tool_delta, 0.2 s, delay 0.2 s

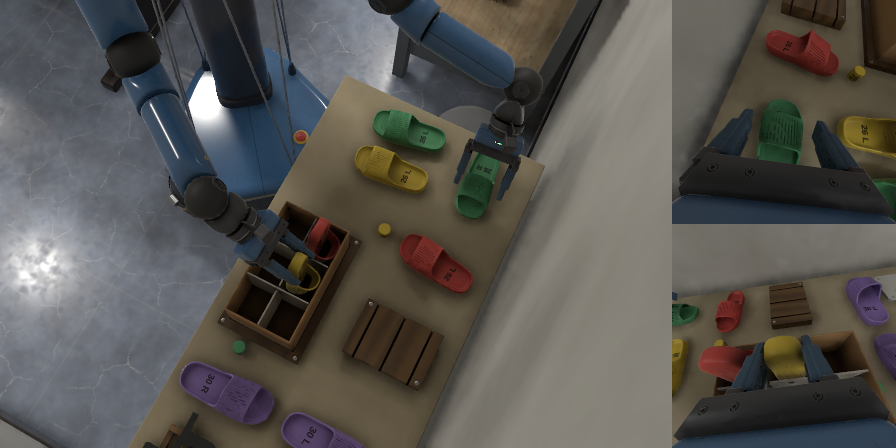R -67 1213 320, 70 60 -39, -45 -6 -89, 48. L 305 1309 523, -27 72 -64, -92 0 39, 84. Base. Camera 1367, 0 95 32, 100 0 0

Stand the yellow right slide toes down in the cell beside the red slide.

R490499507500500500514 L493500528501500499487 B500500500
